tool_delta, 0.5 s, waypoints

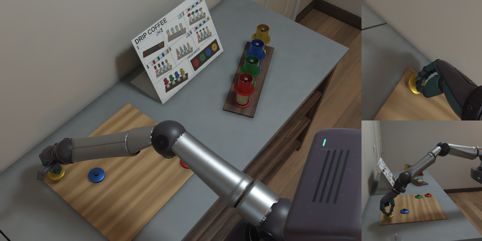R -440 1263 733, 0 100 0, -81 0 59, 8, tips 15 34 124, 25 56 125, 6 56 125, -10 41 60, -21 40 55. Base. Camera 2180, 0 80 60, 100 0 0

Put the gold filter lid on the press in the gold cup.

R379457453500501513492t501510498i499495499m500497499r500502496l500501497 B500501500
